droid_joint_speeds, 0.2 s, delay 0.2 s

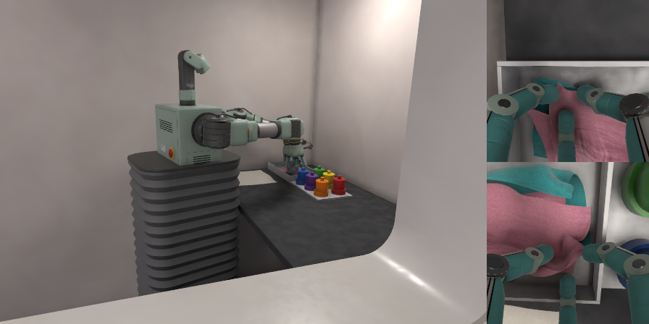R joints 88 -4 -96 49 -122 93 -21, 634 45 931, 15 2 -99, -67 -73 -12, 34, tips 0 -25 147, 22 13 146, -21 12 147. L joints 89 14 -111 42 -111 69 -60, 751 207 912, 37 11 -92, 27 -96 0, 23, tips 0 19 147, 16 -10 146, -16 -11 147. Torso joints 388. Base. Camera -479 -1257 1396, 50 83 -24, 86 -52 1

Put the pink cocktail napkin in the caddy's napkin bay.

[0.02, 0.01, 0.01, 0.01, 0.02, 0.02, -0.02, 0.78, 0.000, 0.000, 0.000, 0.000, 0.000, 0.000, 0.000, 0.000, 0.000, 0.03, 0.01, 0.00, 0.03, 0.00, 0.02, 0.00, 0.81, 0.000, 0.000, 0.000, 0.000, 0.000, 0.000, 0.000, 0.000, 0.000, 0.000, 0.000, 0.000, 0.00]
